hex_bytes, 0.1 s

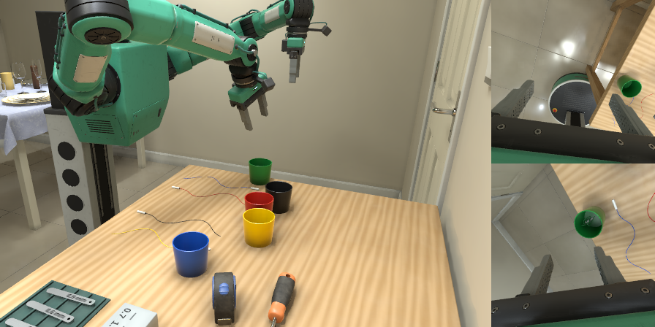R 34 266 1025, 24 90 36, -62 42 -66, 60. L 162 179 1245, 0 100 0, -21 0 -98, 110. Camera 467, 1 36 93, 100 -2 0

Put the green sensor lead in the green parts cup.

7FB7F27E1800800800741800800800800800800000
